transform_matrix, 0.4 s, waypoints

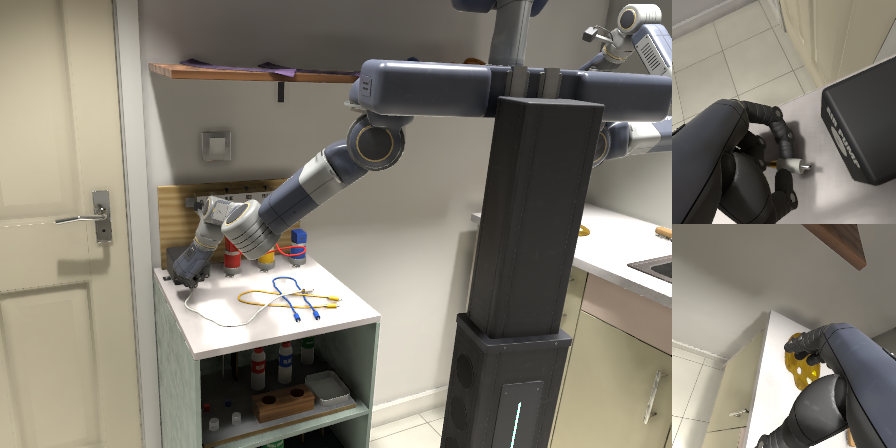R 373 -438 538, 0 0 -100, 100 0 0, 96, tips 15 -12 123, 21 106 124, 4 106 125, -13 107 122, -28 104 102. L 505 547 26, 38 -23 -90, 24 -91 33, 0, tips 15 -35 107, 25 -55 108, 6 -45 62, -10 -42 56, -22 -42 51. Base. Camera -857 519 640, 92 -24 -31, -23 -97 6
right matrix: 0.000 1.000 -0.002 0.373 1.000 0.000 0.001 -0.438 0.001 -0.002 -1.000 0.538; gripper: 0.096; thumb: 0.015 -0.012 0.123; index: 0.021 0.106 0.124; middle: 0.004 0.106 0.125; ring: -0.013 0.107 0.122; little: -0.028 0.104 0.102
left matrix: 0.895 0.238 0.378 0.505 0.340 -0.913 -0.228 0.547 0.291 0.332 -0.897 0.026; gripper: 0.000; thumb: 0.015 -0.035 0.107; index: 0.025 -0.055 0.108; middle: 0.006 -0.045 0.062; ring: -0.010 -0.042 0.056; little: -0.022 -0.042 0.051
base: 0.000 0.000 0.000

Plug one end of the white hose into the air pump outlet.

right matrix: 0.000 1.000 -0.001 0.373 1.000 0.000 0.001 -0.438 0.001 -0.001 -1.000 0.538
left matrix: 0.868 0.350 0.352 0.488 0.365 -0.931 0.023 0.545 0.335 0.108 -0.936 0.008; thumb: 0.019 -0.048 0.099; index: 0.021 -0.045 0.102; ring: -0.011 -0.043 0.056; little: -0.021 -0.041 0.052
